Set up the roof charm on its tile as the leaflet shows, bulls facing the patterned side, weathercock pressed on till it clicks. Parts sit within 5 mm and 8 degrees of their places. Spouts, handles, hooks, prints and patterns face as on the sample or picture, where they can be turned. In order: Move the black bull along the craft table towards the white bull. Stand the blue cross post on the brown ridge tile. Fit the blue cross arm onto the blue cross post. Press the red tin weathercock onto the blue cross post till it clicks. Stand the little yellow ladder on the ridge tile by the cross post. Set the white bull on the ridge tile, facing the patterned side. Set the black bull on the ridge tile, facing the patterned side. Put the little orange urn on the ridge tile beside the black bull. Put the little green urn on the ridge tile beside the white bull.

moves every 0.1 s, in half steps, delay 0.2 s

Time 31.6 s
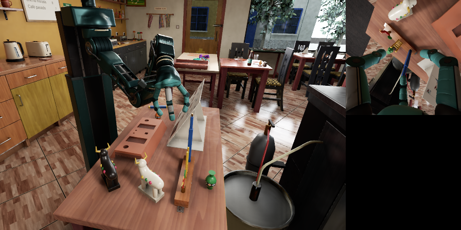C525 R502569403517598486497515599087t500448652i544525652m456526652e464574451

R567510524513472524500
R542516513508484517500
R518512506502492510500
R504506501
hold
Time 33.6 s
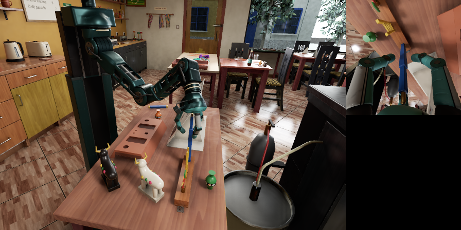C525 R519594410500600500469500595043t500470652i525515652m474515652e469574457

Rt500500501i501500502m499501502
Rt500503501i498499501m502499501
Rt500503501i497498501m502499501
Rt500504500i496497500m504498500
Rt500505500i495497500m504498500
Rt500505500i495497500m504498500
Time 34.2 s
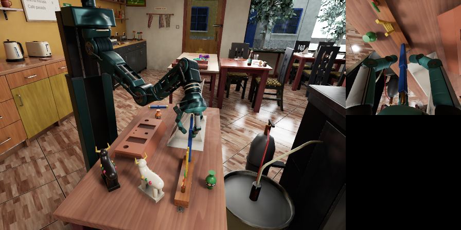C525 R519594410500600500469500595030t500477653i519511653m479512652e469574457

Rt500505500i495497500m504498500
Rt500505500i495497500m504498500
Rt500505500i495497500m504498500
Rt500505500i495497500m504498500
Rt500503498i495497497m504497498
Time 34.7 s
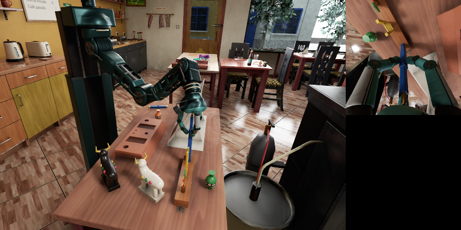C525 R519594410500600500469500595016t500484653i513507653m484509653e469574457

Rt500508495i488493492m512493493
Rt500514492i482490487m518489488
Rt500515492i482490488m518489488
Rm518490489
hold
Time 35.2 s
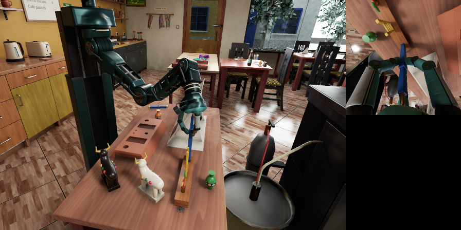C525 R519594410500600500469500595012t500486652i510506652m486508652e469574457

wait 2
R500490500
R500478500
R500470500
R500466500500502498500
R502454498495504495500
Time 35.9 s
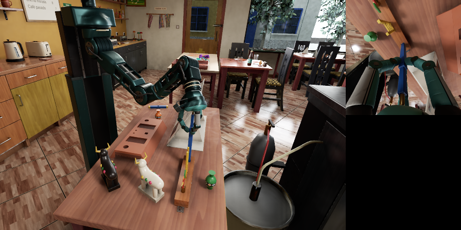C525 R519591410500600500469500595012t500486652i510506652m486508652e469573457

R501438494490506492500
R500418490483510487500
R499404488477514480500
R498396490476514476500
R494396493480514476500
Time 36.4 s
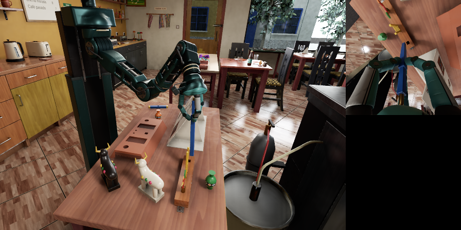C525 R519572408510599488477514596012t500486652i510506652m486508652e473567456

R492396493485512477500
R489396496489508480500
R487396495494502483500
R482400492496498489500
R476408485495494495500i484490490m517489490
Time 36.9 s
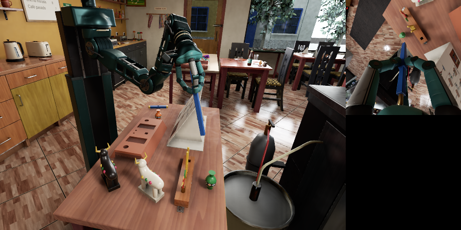C525 R518547406527593474489530595012t500486652i510506652m486508652e476559454

R475422481494490499500m517489490
R477448480492492502500m517489490
R484470483494496501500m517488489
R492486490m517488489
Rm517488489
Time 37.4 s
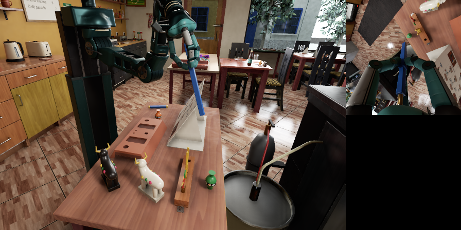C525 R512527402531591471485535592012t500486652i510506652m486508652e476544448

Rm517488489
R500500502m517488489
Ri484490490m517488489
Ri484490490m517488489
Ri484490490m517488489 B500500503
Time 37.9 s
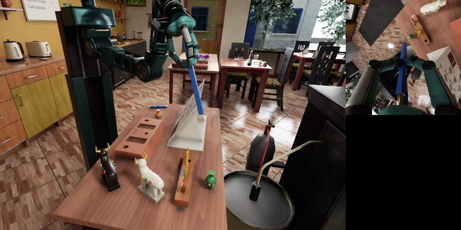C525 R512526401531590471484535592012t500486652i510506652m486508652e475543446

Ri484490490m517488489 B500500510
Ri484490490m517488489 B500500522
Ri485490490m517488489 B500500535
R503498504m517488489 B500500546
R503498506498498500500m517488489 B500500555
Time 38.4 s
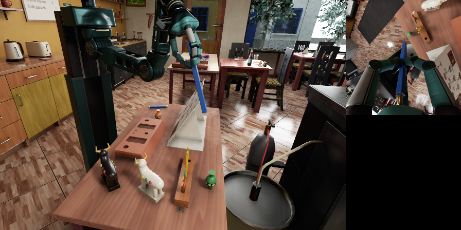C525 R516526406532590472481535592012t500486652i510506652m486508652e477543449

Rm517488489 B500500562
Rm517487489 B500500569
Rm517487489 B500500575
R500500502m516487489 B500500578
Rm516487489 B500500580
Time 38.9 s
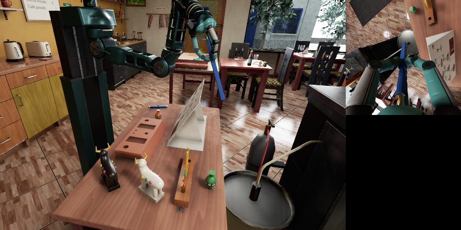C525 R540526440538590481458536583012t500486652i510506652m486508652e491543473

Rm516487489 B500500579
Rm516487489 B500500577
Rm516487489 B500500573
Rm516487489 B500500568
Rm516487489 B500500561
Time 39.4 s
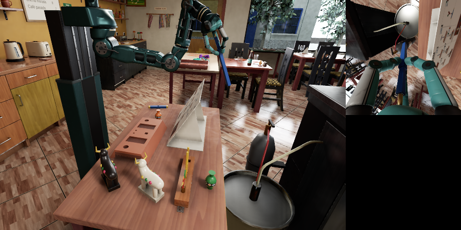C525 R554526481542590491437536569012t500486652i510506652m486508652e498543497

R499498497m516487489 B500500553
Rm516487489 B500500543
Rm516487489 B500500532
Rm516487489 B500500520
R499500497i485490491m516487489 B499500508
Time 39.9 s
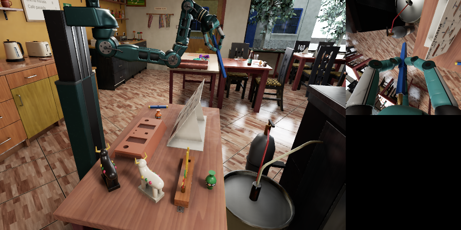C525 R557526513543590500425536555012t500486652i510506652m486508652e499543519

R499500494i485490491m516487489 B494500498
Ri485490491m516487489 B485500488
Ri485490490m516486489 B473501480
Ri485490490m516486489 B462501472
R489492498500502500500i485490490m516486489 B452501467
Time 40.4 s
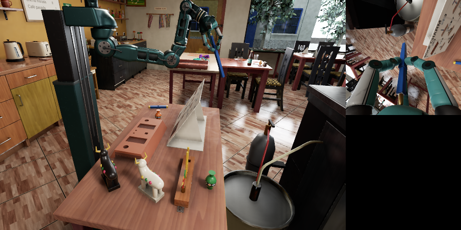C525 R552527511543591499425536556012t500486652i510506652m486508652e493543520

Rm516486489 B444502461
Ri485490491m516486489 B439502456
Ri485490491m516486489 B435503454
Ri485490491m516486489 B434503453
Rt499514492i485490490m516486489 B434503453
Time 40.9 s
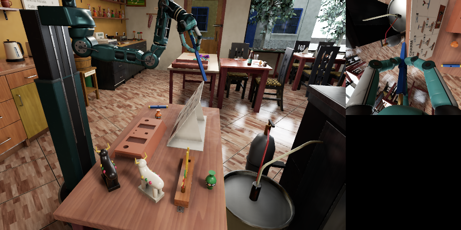C525 R519527491542591493435535567012t500486652i510506652m486508652e463543508

Rm516486489 B437503456
Rm516486489 B442502459
R502500501t499514493i485490491m516486489 B449502465
Rt499514493i485490491m516486489 B457502470
Rt499514493i485490491m516486489 B468501477
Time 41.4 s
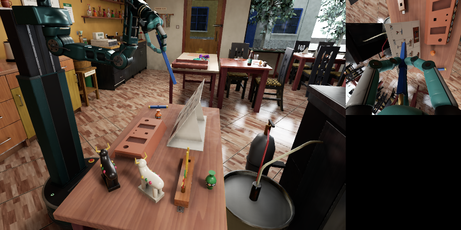C525 R481526475540590486446536576012t500486652i510506652m486508652e429543501

Ri485490491m516486489 B480501487
R508502502i485490491m516486489 B491501495
Ri485490491m516486489
Ri485490491m516486489
Rt499515492i486490490m516486488
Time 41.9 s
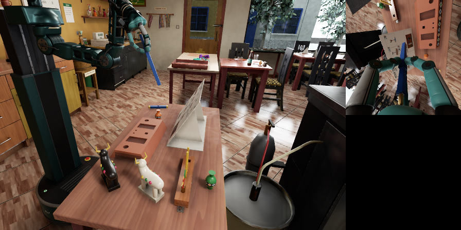C525 R470526472540590484450536579012t500486652i510506652m486508652e419543500

Rt499515492i486490490m516486488
Ri486490491m516486489
R498498502t499515492i486490491m516486489
Rt499515492i486490491m516486489
Rt499515492i486490491m516486489
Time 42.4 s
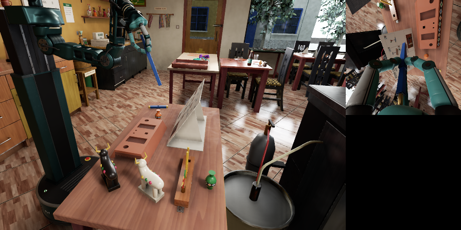C525 R470526472539591484450536579012t500486652i510506652m486508651e419543500

Rt499515492i486490491m516485489
R498498500t499515492i486490491m516485489 B500500500
R496496491498498500500t499515492i486491491m516485489
R494498479498498502500t499515492i486491491m516485488
R487516461499500506500t499515492i486491491m516485488
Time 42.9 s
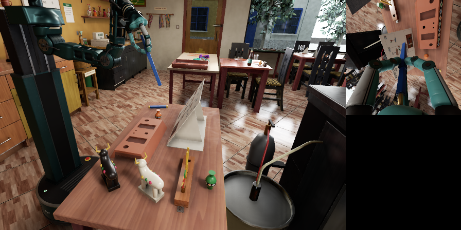C525 R470526471539590484450536579012t500486652i510506652m486508652e419543499

R481540450504502511500t499515492i486491491m516485488
R480568454511506516500t499515492i486491491m516485489
R486586463517512517500t499515492i486491491m516485489
R493596474521518518500t499515492i486491491m516485488
R499598482519520518500t499515492i486491491m516485488
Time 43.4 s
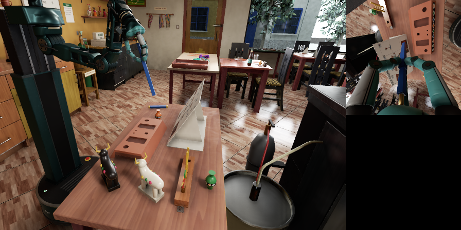C525 R466539460529595489450525583012t500486652i510506652m486508652e415549491

R506600487515522519500t499515492i486491491m516485488
R510600490513524519500t499515492i487491492m516485489
R513598494507522520500t499515492i487491492m516485489
R515594495501520518500t499515492i487491492m516485489
R511582498499514514500t499515492i487491491m516485488
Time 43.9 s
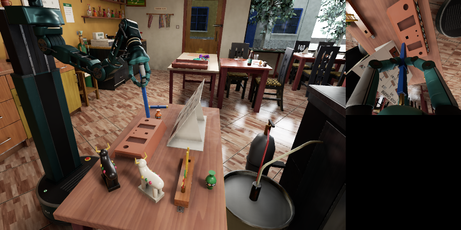C525 R466564457512599499464506593012t500486652i510506652m486508651e413556491

R506562499499508508500t499515492i487491491m516485488
R502540498t499515492i487491492m516485489
R500524500t499515492i487491492m516485489
R500512500t499515492i487491492m516485489
Rt499515492i487491492m516485489
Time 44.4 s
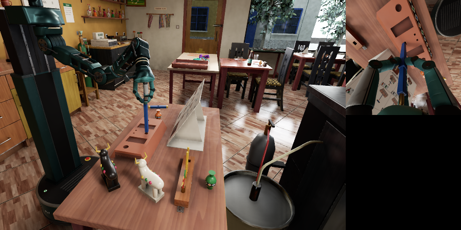C525 R468582456503600497472503596012t500486652i510506652m486508652e411562494

Rt499515492i487491492m516485489
Rt499515492i487491492m516485489
Rt499515492i487491492m516485489
Rt499515492i487491492m516485489
Rt499515492i487491492m516485489
